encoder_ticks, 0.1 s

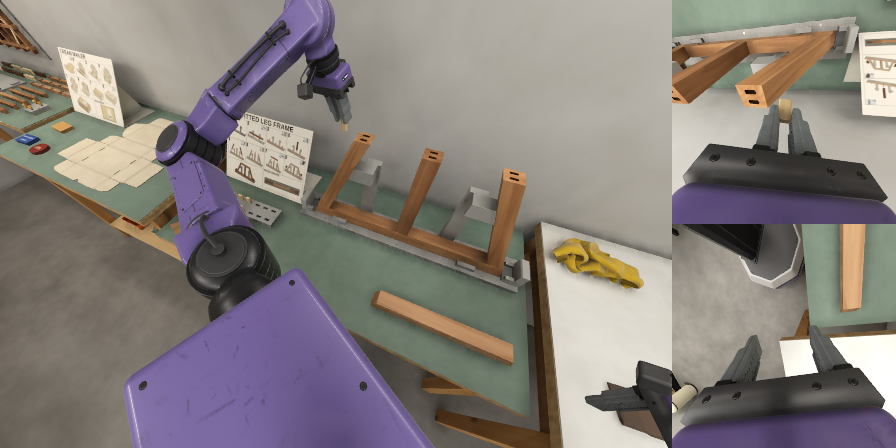R joints 121 63 60 118 79 110 -104, 390 -244 282, -26 5 -97, 86 47 -20, 68. L joints 93 89 116 98 -42 -123 65, 461 498 437, 33 -8 -94, -18 97 -15, 18. Torso joints 756. Base. Head 52 54. Camera 95 58 743, 36 46 -81, 79 -62 0
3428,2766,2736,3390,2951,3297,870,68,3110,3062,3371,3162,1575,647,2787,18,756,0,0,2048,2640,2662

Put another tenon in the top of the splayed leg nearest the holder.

3428,2766,2737,3391,2952,3296,870,68,3158,2928,3345,3187,1525,510,3122,0,756,0,0,2048,2639,2662
